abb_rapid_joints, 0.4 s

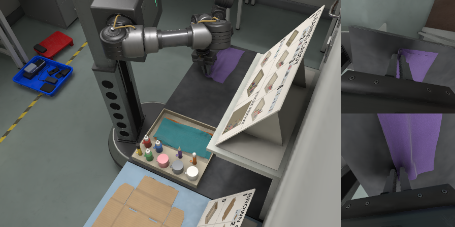R joints 87 -14 -117 106 -72 -16 -44, 368 26 19, 15 -5 -99, 95 -28 16, 10. L joints 88 33 -120 122 -60 -26 67, 427 219 19, 15 -5 -99, 95 -28 16, 8. Torso joints 746. Base. Camera 526 -1145 1253, -18 58 -80, 98 20 -8
T_ROB_R: MoveAbsJ [87.5,-13.9,-116.9,105.9,-72.0,-15.9,-43.8], vmax, fine, tool0;
T_ROB_R: g_MoveTo 10.5;
T_ROB_L: MoveAbsJ [88.0,33.0,-119.7,122.0,-60.3,-25.8,67.4], vmax, fine, tool0;
T_ROB_L: g_MoveTo 8.2;
Set_torso [746.3];
Set_base [0.0,0.0,0.0];

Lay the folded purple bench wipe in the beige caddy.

T_ROB_R: MoveAbsJ [86.9,-14.1,-116.1,106.7,-71.8,-15.1,-42.9], vmax, fine, tool0;
T_ROB_R: g_MoveTo 22.9;
T_ROB_L: MoveAbsJ [88.1,33.2,-120.0,123.4,-61.5,-24.5,68.9], vmax, fine, tool0;
T_ROB_L: g_MoveTo 22.9;
